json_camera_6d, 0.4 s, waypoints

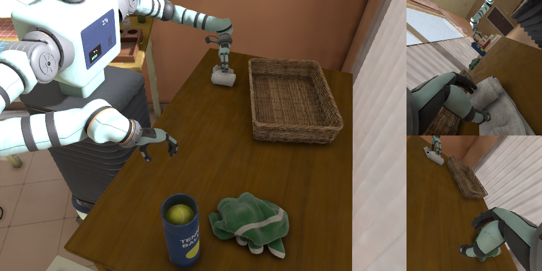R -114 50 752, 8 68 73, 92 -33 21, 44, tips 13 11 104, 18 68 105, 4 68 106. L 91 -298 1286, 2 95 32, -5 -32 95, 52, tips 13 -7 105, 18 -72 105, 4 -71 106. Base. Camera 1514, 0 -71 -70
{"right": {"position": [-0.114, 0.050, 0.752], "rotation": [-0.386, -0.651, 0.654, 0.919, -0.334, 0.210], "gripper": 0.044, "thumb": [0.013, 0.011, 0.104], "index": [0.018, 0.068, 0.105], "middle": [0.004, 0.068, 0.106]}, "left": {"position": [0.091, -0.298, 1.286], "rotation": [-0.999, 0.037, -0.039, -0.049, -0.319, 0.947], "gripper": 0.052, "thumb": [0.013, -0.007, 0.105], "index": [0.018, -0.072, 0.105], "middle": [0.004, -0.071, 0.106]}, "base": [0.000, 0.000, 0.000]}

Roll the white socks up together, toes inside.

{"right": {"position": [-0.114, 0.050, 0.752], "rotation": [-0.386, -0.651, 0.653, 0.919, -0.334, 0.210], "gripper": 0.045, "thumb": [0.013, 0.011, 0.104], "index": [0.018, 0.068, 0.105], "middle": [0.004, 0.068, 0.106]}, "left": {"position": [0.088, -0.330, 1.248], "rotation": [-1.000, 0.016, -0.002, -0.008, -0.404, 0.915], "gripper": 0.052, "thumb": [0.013, -0.006, 0.104], "index": [0.017, -0.072, 0.105], "middle": [0.004, -0.072, 0.106]}, "base": [0.000, 0.000, 0.000]}
